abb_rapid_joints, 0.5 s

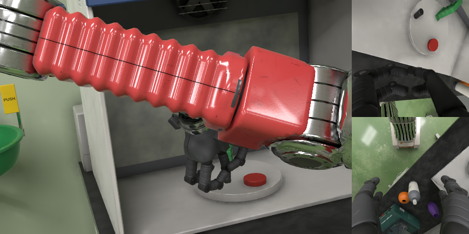R joints 119 4 -90 77 115 -97 -15, 466 68 277, 0 0 -100, 0 100 0, 126, tips 18 -74 147, 18 74 147, -18 74 147, -18 -74 147. L joints 54 128 -70 139 -90 37 -5, 296 484 93, 47 -5 -88, 81 -38 45, 0, tips 0 0 147, 18 -11 108, -18 -11 109, -18 11 109. Torso joints 449. Camera -535 88 485, 83 49 -27, 48 -87 -10
T_ROB_R: MoveAbsJ [118.6,3.9,-90.2,76.9,114.8,-97.1,-15.5], vmax, fine, tool0;
T_ROB_R: g_MoveTo 126.1;
T_ROB_R: Set_thumb [18.4,-73.8,146.7];
T_ROB_R: Set_index [18.4,73.6,146.7];
T_ROB_R: Set_middle [-18.4,73.6,146.7];
T_ROB_R: Set_ring [-18.4,-73.6,146.7];
T_ROB_L: MoveAbsJ [54.2,128.0,-70.2,139.4,-90.2,37.1,-4.6], vmax, fine, tool0;
T_ROB_L: g_MoveTo 0.0;
T_ROB_L: Set_thumb [0.2,0.0,146.7];
T_ROB_L: Set_index [18.4,-11.5,108.1];
T_ROB_L: Set_middle [-18.4,-11.0,108.5];
T_ROB_L: Set_ring [-18.4,11.0,108.6];
Set_torso [448.7];

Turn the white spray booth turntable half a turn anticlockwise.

Stop;
